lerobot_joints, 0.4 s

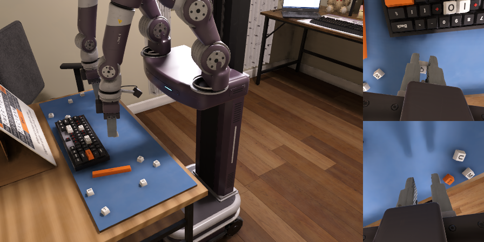R joints 2 19 24 123 -9 17 24, 327 -211 832, -7 -4 -100, -31 -95 6, 25. L joints -18 22 23 116 -5 14 4, 385 91 838, 10 -1 -100, -30 -95 -2, 15. Torso joints 645. Base. Camera 623 906 1399, -45 -71 -54, -84 54 -1
{"right_j1.pos": 2.5, "right_j2.pos": 19.1, "right_j3.pos": 24.1, "right_j4.pos": 123.5, "right_j5.pos": -9.1, "right_j6.pos": 17.5, "right_j7.pos": 24.3, "right_grip.pos": 27, "left_j1.pos": -17.5, "left_j2.pos": 21.8, "left_j3.pos": 22.5, "left_j4.pos": 116.3, "left_j5.pos": -4.8, "left_j6.pos": 13.9, "left_j7.pos": 4.4, "left_grip.pos": 16, "t1.pos": 645.0, "forward.pos": 0.0, "left.pos": 0.0, "turn_left.pos": 0.0}

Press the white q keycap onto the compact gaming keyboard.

{"right_j1.pos": 17.5, "right_j2.pos": 18.7, "right_j3.pos": 23.9, "right_j4.pos": 130.5, "right_j5.pos": -15.7, "right_j6.pos": 12.9, "right_j7.pos": -13.1, "right_grip.pos": 27, "left_j1.pos": -31.0, "left_j2.pos": 32.8, "left_j3.pos": 17.6, "left_j4.pos": 98.9, "left_j5.pos": -6.8, "left_j6.pos": 24.9, "left_j7.pos": 28.2, "left_grip.pos": 12, "t1.pos": 645.0, "forward.pos": 0.1, "left.pos": -0.1, "turn_left.pos": 0.0}
